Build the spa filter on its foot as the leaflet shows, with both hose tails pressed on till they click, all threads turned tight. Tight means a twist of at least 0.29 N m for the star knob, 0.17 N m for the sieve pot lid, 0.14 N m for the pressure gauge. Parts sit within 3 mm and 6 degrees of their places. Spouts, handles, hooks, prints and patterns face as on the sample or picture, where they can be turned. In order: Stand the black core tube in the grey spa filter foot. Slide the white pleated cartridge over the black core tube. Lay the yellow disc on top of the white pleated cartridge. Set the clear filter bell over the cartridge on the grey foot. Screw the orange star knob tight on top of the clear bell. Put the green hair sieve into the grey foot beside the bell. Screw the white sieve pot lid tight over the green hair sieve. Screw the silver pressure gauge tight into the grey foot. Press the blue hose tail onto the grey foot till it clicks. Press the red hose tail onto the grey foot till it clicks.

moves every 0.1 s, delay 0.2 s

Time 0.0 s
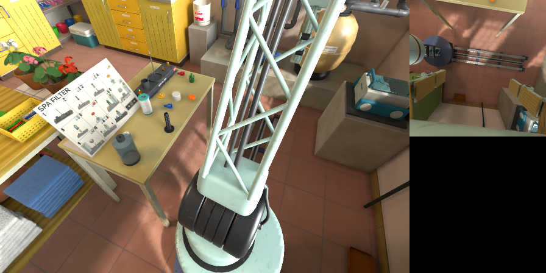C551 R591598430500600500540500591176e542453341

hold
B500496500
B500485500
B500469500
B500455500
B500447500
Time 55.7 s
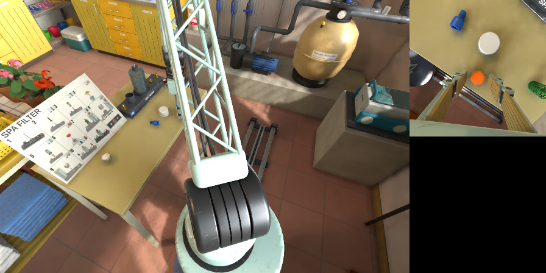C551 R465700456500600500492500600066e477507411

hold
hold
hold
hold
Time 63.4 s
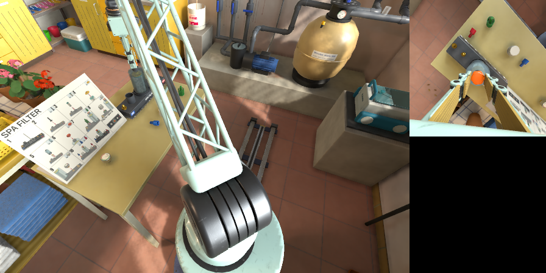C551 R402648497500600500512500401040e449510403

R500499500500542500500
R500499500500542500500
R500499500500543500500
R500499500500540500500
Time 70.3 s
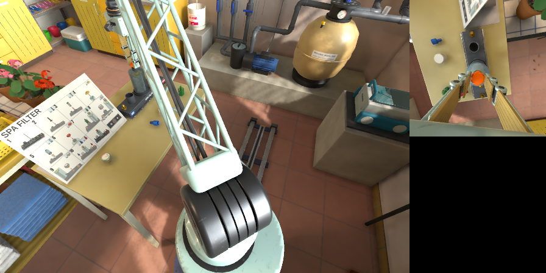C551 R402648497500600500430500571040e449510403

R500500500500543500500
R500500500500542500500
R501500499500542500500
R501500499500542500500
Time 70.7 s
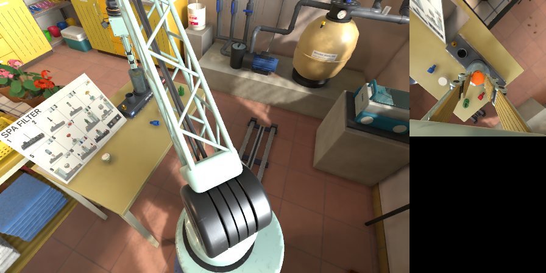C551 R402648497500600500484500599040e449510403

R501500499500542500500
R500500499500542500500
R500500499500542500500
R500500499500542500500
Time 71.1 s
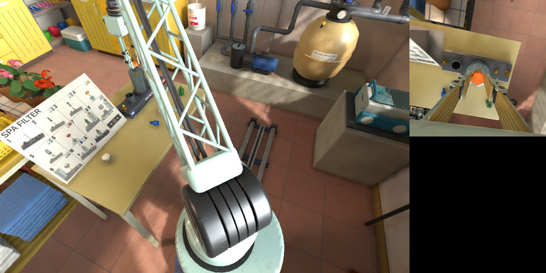C551 R402648497500600500543500590040e449510403

R501500499500543500500
R500500499500543500500
R500500499500542500500
R500500499500542500500
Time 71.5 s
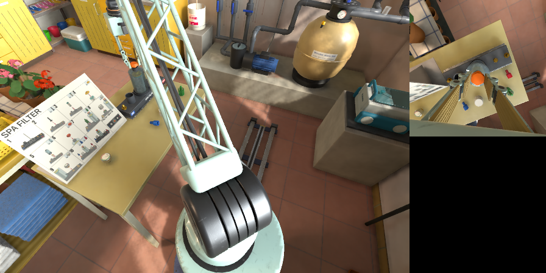C551 R402648497500600500587500549040e450510403

R500500499500542500500
R500500499500542500500
R500500499500542500500
R500500499500542500500
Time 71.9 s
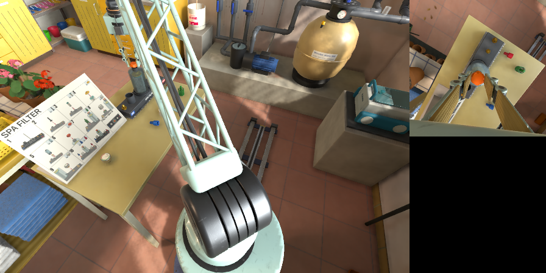C551 R402648497500600500600500491040e449510403

R500500499500542500500
R500500499500542500500
R500500499500543500500
R500500499500543500500
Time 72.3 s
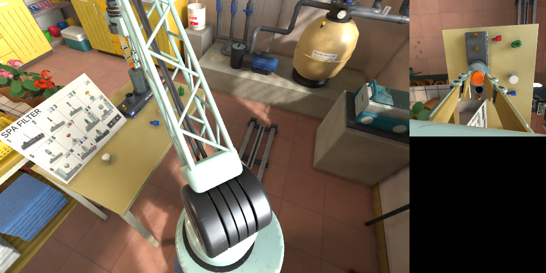C551 R403648497500600500577500436040e449510403

R499500499500542500500
R499500499500542500500
R499500499500542500500
R500500499500542500500
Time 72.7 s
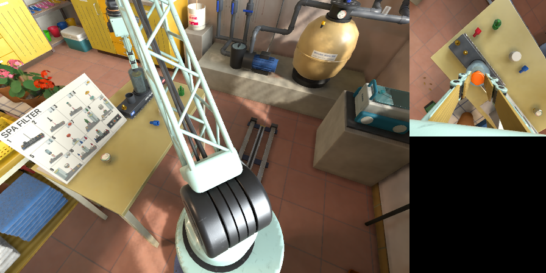C551 R402648497500600500526500404040e449510403

R500500499500542500500
R500500499500542500500
R499500499500542500500
R499500500500542500500
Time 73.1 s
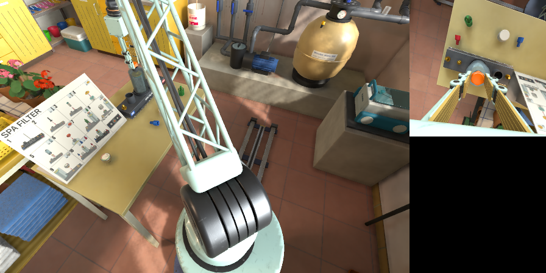C551 R403648497500600500467500406040e449510403

R499500500500540500500
R500500500500526500500
hold
hold
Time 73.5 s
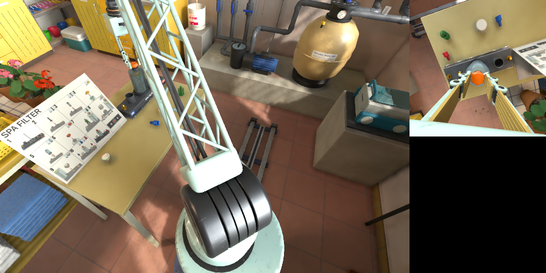C551 R402648497500600500421500439040e449510403

hold
R499500500500499500510
hold
R500500500500498500500
R500500500500494500500
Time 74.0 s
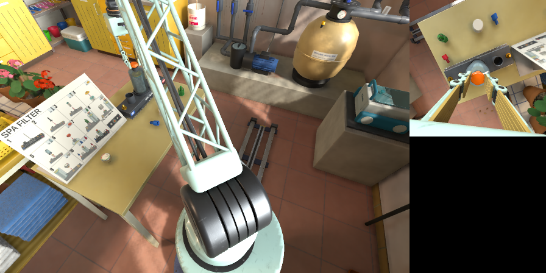C551 R402648497500600500419500441040e449510403

R500499500500480500500
R500500500500466500500
R500500500500459500500
R500500500500457500500
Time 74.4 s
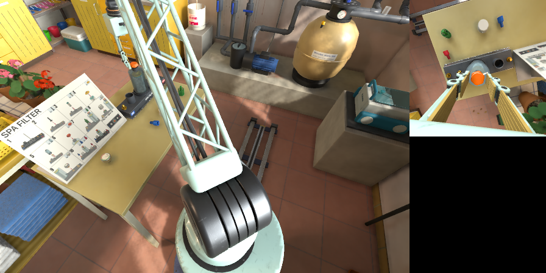C551 R402648497500600500432500427051e449510403

R500500500500457500500
R500500500500458500500
R500500500500458500500
R500500500500458500500
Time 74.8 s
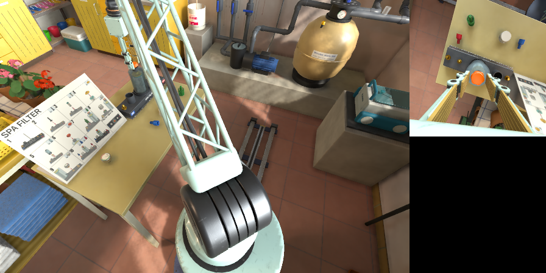C551 R402648497500600500486500401051e449510403

R500500500499458500500
R500500500500458500500
R500500500500458500500
R500500499500458500500
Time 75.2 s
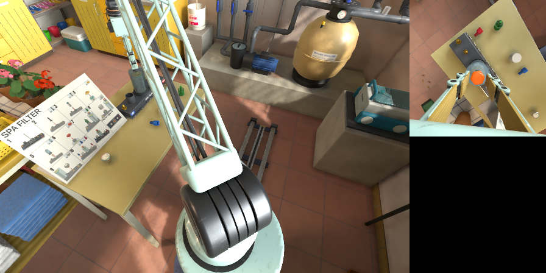C551 R402648497500600500545500411051e449510403

R500500500500457500500
R500501500500457500500
R500500500500458500500
R500499500500458500500
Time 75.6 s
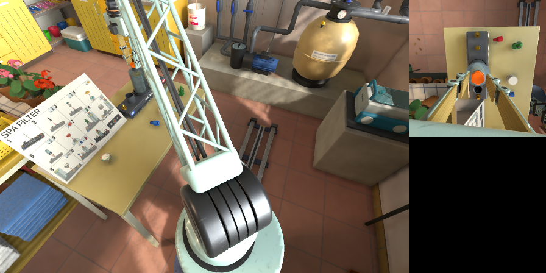C551 R402648497500600500588500453051e449510403

R500500500500458500500
R500500500500458500500
R500500500500458500500
R500500500500458500500
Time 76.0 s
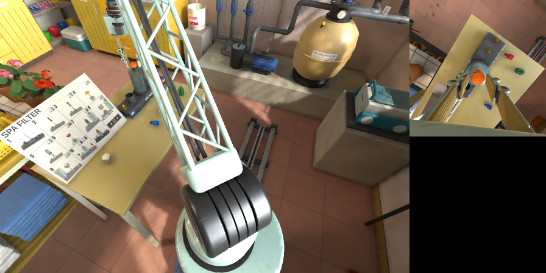C551 R402648497500600500599500511051e449509403

R500500500500458500500
R500500500500458500500
R500500500500458500500
R500500500500458500500
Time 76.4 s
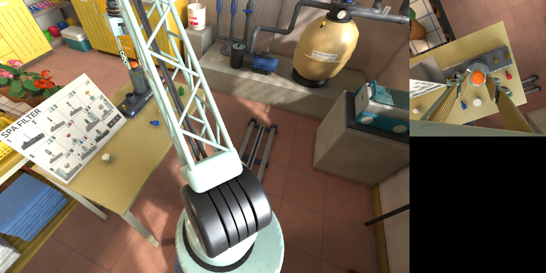C551 R402648497500600500575500566051e449510403

R500500500500458500500
R500500500500458500500
R500499500500457500500
R500500500500457500500
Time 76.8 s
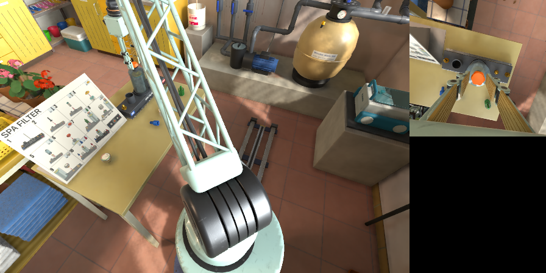C551 R402648497500600500525500597051e449510403

R500501500500458500500
R500500500501458500500
R500500500500458500500
R500499500500458500500
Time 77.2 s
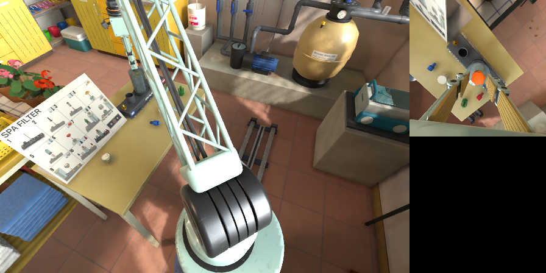C551 R402648497500600500465500593051e449510403

R500500501500458500500
R500501500500458500500
R500500499500458500500
R500500500500458500500
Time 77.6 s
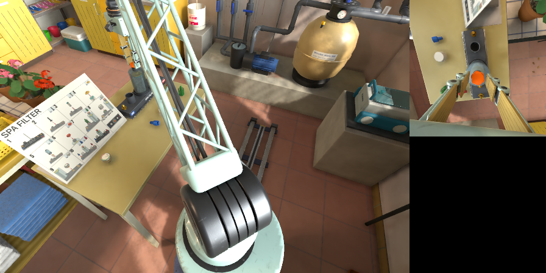C551 R402648497500600500418500557051e449510403

R500500500500458500500
R500500500500458500500
R500500500500460500500
R500500500500474500500
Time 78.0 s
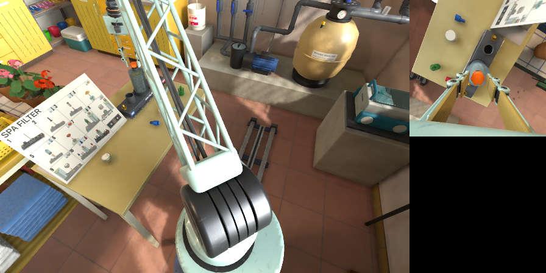C551 R402648497500600500400500500051e449510403

R500500500
hold
hold
R500500500500501500483
